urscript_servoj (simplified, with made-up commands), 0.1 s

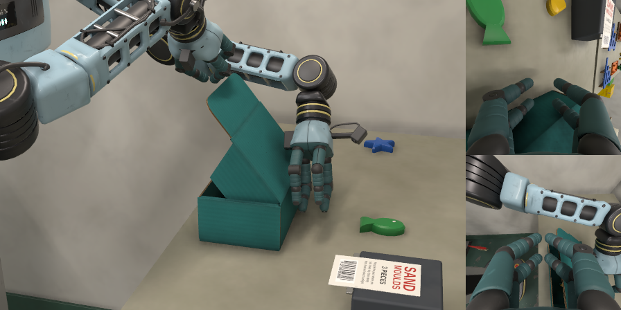R joints 61 27 -61 107 84 -65 70, 434 86 1037, 2 75 -67, 100 -3 -1, 3, tips 19 -10 131, 19 10 131, -19 9 131, -19 -9 131. L joints 53 2 -30 37 64 -71 94, 624 22 839, 11 -64 -76, -9 -77 64, 29, tips 19 23 131, 19 -23 131, -19 -23 131, -19 23 131. Torso joints 711. Base. Camera 787 -1004 1346, -26 89 -38, 96 27 -1
right: servoj([1.0639, 0.4711, -1.0575, 1.8660, 1.4701, -1.1348, 1.2252])
right: rq_move(247)
right: set_thumb([0.019, -0.010, 0.131])
right: set_index([0.019, 0.010, 0.131])
right: set_middle([-0.019, 0.009, 0.131])
right: set_ring([-0.019, -0.009, 0.131])
left: servoj([0.9309, 0.0396, -0.5264, 0.6396, 1.1152, -1.2332, 1.6474])
left: rq_move(188)
left: set_thumb([0.019, 0.023, 0.131])
left: set_index([0.019, -0.023, 0.131])
left: set_middle([-0.019, -0.023, 0.131])
left: set_ring([-0.019, 0.023, 0.131])
set_torso([0.711])
set_base([0.000, 0.000, 0.0000])

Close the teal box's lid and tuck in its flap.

right: servoj([1.0241, 0.4996, -1.1029, 1.9064, 1.4207, -1.0822, 1.2276])
right: set_middle([-0.019, 0.009, 0.130])
right: set_ring([-0.019, -0.009, 0.130])
left: servoj([0.9309, 0.0399, -0.5266, 0.6410, 1.1150, -1.2341, 1.6485])
left: rq_move(187)
